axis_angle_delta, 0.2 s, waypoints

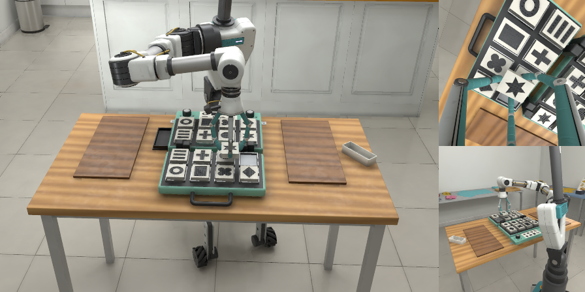R 608 -204 104, 1 0 -100, -93 37 -1, 55, tips 0 -31 198, 32 17 199, -32 16 199. Base. Camera 1865 -729 976, -79 31 -53, 36 93 0

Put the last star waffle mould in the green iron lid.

position: 0.3 5.5 -0.8; rotation: 0.29 0.20 -0.94 1.6; gripper: 4.0; thumb: 0.0 1.0 -0.2; index: -2.1 -0.8 -0.5; middle: 2.2 -0.8 -0.5
base: 0.0 0.0 0.0
